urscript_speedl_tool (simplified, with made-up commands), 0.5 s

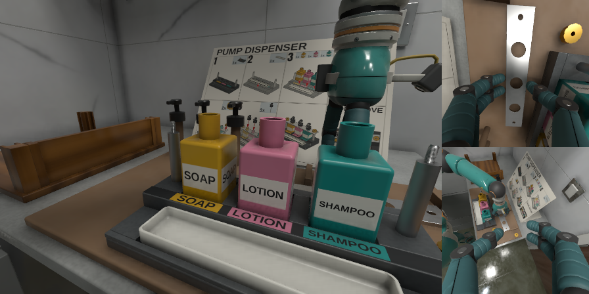R 365 -270 135, -44 73 52, 66 -14 74, 38, tips 0 -28 145, 12 26 147, -12 26 147. L 157 110 247, 1 100 0, -35 1 -94, 34, tips 0 26 146, 12 -25 146, -12 -25 147. Base. Head 4 17. Camera 166, 0 30 95, 100 0 0

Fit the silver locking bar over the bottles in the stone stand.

right: speedl(in_tool([0.000, 0.000, 0.000, 0.00, 0.00, 0.00]), a=5)
right: rq_move(178)
right: set_thumb([0.000, 0.000, 0.000])
right: set_index([0.000, 0.000, 0.000])
right: set_middle([0.000, 0.000, 0.000])
left: speedl(in_tool([-0.002, 0.003, 0.050, 0.00, 0.00, 0.00]), a=5)
left: rq_move(185)
left: set_thumb([0.000, 0.000, 0.000])
left: set_index([0.000, 0.000, 0.000])
left: set_middle([0.000, 0.000, 0.000])
set_base([0.000, 0.000, 0.000])
set_head([0.00, 0.00])
